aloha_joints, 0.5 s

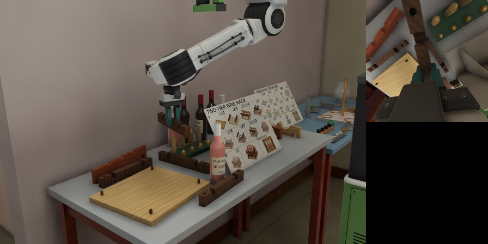R joints -79 70 104 112 -66 -85 -16, 678 110 198, 1 0 -100, -36 -93 0, 23. Torso joints 601. Base. Camera -359 1172 619, 65 -71 -27, -74 -67 -3
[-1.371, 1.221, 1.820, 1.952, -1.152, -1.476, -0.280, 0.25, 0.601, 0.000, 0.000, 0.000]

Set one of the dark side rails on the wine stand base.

[-1.660, 1.153, 1.994, 1.884, -1.032, -1.327, -0.326, 0.01, 0.601, 0.000, 0.000, 0.000]
